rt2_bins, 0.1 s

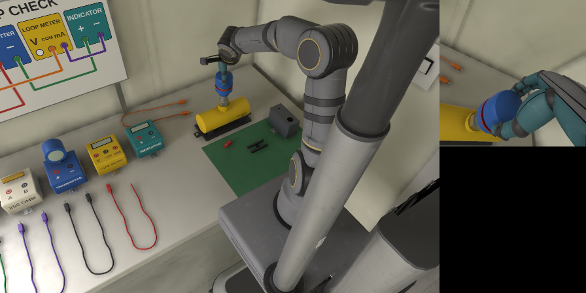R 539 -58 222, -2 2 -100, 88 -47 -2, 53, tips 13 6 104, 18 71 105, 4 71 105. Base. Camera -177 400 882, 54 -34 -77, -52 -85 0

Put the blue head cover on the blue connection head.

0 128 127 128 127 128 85 134 128 128 128 128 128 128 128 128 128 128 128 128
